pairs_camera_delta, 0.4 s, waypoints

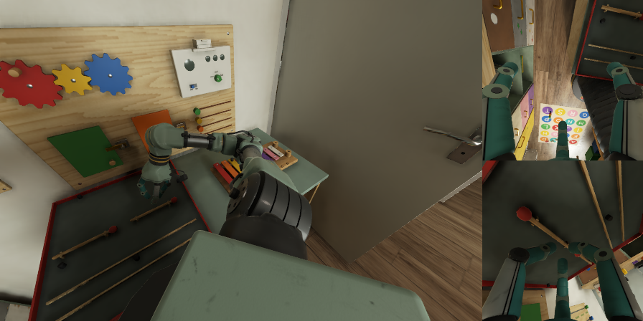R -319 133 586, -32 87 37, -49 18 -85, 23, tips 0 -20 147, 17 10 147, -17 10 146. L -565 258 160, 0 75 66, 27 -64 72, 142, tips 0 82 147, 71 -41 147, -71 -41 147. Base. Head -75 41. Camera 591, 0 -75 -66

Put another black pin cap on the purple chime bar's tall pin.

R: position x=-132 y=+69 z=-82 rotation rx=+10.0 ry=+8.1 rz=-6.8 grip=-1 thumb thumb_x=+0 thumb_y=+1 thumb_z=+0 index index_x=-1 index_y=+0 index_z=+0 middle middle_x=+0 middle_y=+0 middle_z=+0 | L: position x=+0 y=+0 z=+0 rotation rx=+0.0 ry=+0.0 rz=-0.1 | base forward=+0 left=+0 turn_left=+0.0 | head pan=+0.1 tilt=+0.0
